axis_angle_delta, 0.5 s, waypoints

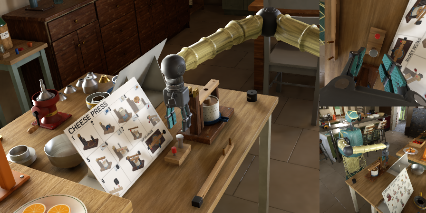R 711 108 894, 0 0 -100, 99 13 0, 49. Camera -75 1129 1681, 57 -67 -48, -79 -60 -11

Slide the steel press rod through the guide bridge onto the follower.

position: 0.0 0.4 -1.9; rotation: 0.86 -0.51 -0.09 0.3
